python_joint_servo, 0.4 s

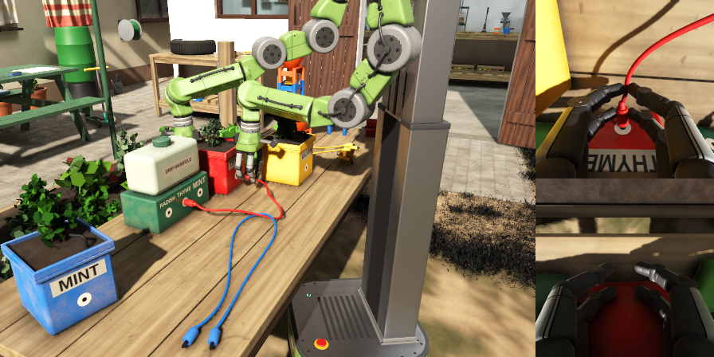R joints -9 17 45 13 33 -96 155, 556 -106 43, -8 5 -100, -47 -88 0, 26, tips 18 -21 147, 18 21 146, -18 21 147, -18 -21 146. L joints -37 -19 39 75 142 113 62, 368 -16 49, 4 -2 -100, 46 89 0, 2, tips 19 10 148, 18 -8 147, -18 -17 146, -18 10 146. Torso joints 785. Base. Camera 398 1189 542, -7 -92 -38, -100 7 -1
right.servo_j([-0.158, 0.296, 0.793, 0.231, 0.568, -1.672, 2.714])
right.gripper.move(0.026)
right.move_thumb(0.018, -0.021, 0.147)
right.move_index(0.018, 0.021, 0.146)
right.move_middle(-0.018, 0.021, 0.147)
right.move_ring(-0.018, -0.021, 0.146)
left.servo_j([-0.648, -0.329, 0.680, 1.317, 2.482, 1.979, 1.088])
left.gripper.move(0.002)
left.move_thumb(0.019, 0.010, 0.148)
left.move_index(0.018, -0.008, 0.147)
left.move_middle(-0.018, -0.017, 0.146)
left.move_ring(-0.018, 0.010, 0.146)
torso.move(0.785)
base.move(0.000, 0.000, 0.000)

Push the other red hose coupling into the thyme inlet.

right.servo_j([-0.155, 0.283, 0.796, 0.243, 0.569, -1.676, 2.692])
left.servo_j([-0.641, -0.304, 0.687, 1.292, 2.472, 1.999, 1.053])
left.gripper.move(0.000)
left.move_thumb(0.018, -0.030, 0.117)
left.move_index(0.018, 0.041, 0.101)
left.move_middle(-0.018, 0.032, 0.108)
left.move_ring(-0.018, -0.037, 0.104)
